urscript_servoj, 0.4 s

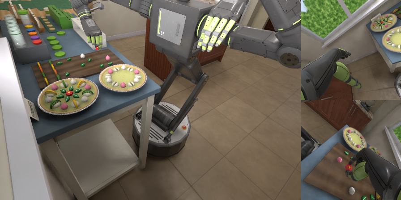R joints 116 75 -113 114 126 -64 -52, 376 -249 939, 0 2 -100, 13 99 2, 11, tips 15 27 124, 16 62 125, 6 44 68, -10 41 61, -21 40 55. L joints 113 77 -51 128 104 -112 53, 296 306 1146, 0 0 -100, -100 0 0, 96, tips 15 12 123, 21 -106 124, 4 -106 125, -13 -107 122, -28 -104 102. Torso joints 339. Base. Camera 809 503 1339, -57 -47 -68, -69 72 8
servoj([2.0270, 1.3060, -1.9767, 1.9857, 2.2028, -1.1130, -0.9106]) # right
rq_move(226) # right
set_thumb([0.015, 0.027, 0.124]) # right
set_index([0.016, 0.062, 0.125]) # right
set_middle([0.006, 0.044, 0.068]) # right
set_ring([-0.010, 0.041, 0.061]) # right
set_little([-0.021, 0.040, 0.055]) # right
servoj([1.9708, 1.3382, -0.8899, 2.2295, 1.8069, -1.9527, 0.9179]) # left
rq_move(0) # left
set_thumb([0.015, 0.012, 0.123]) # left
set_index([0.021, -0.106, 0.124]) # left
set_middle([0.004, -0.106, 0.125]) # left
set_ring([-0.013, -0.107, 0.122]) # left
set_little([-0.028, -0.104, 0.102]) # left
set_torso([0.339])
set_base([0.000, 0.000, 0.0000])

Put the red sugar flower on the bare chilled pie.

servoj([2.0308, 0.9878, -1.9672, 2.0464, 2.1220, -0.8726, -0.5592]) # right
rq_move(255) # right
set_thumb([0.015, 0.032, 0.123]) # right
set_index([0.016, 0.057, 0.124]) # right
set_middle([0.006, 0.044, 0.069]) # right
set_little([-0.021, 0.041, 0.055]) # right
servoj([1.9703, 1.3393, -0.8898, 2.2297, 1.8070, -1.9519, 0.9174]) # left
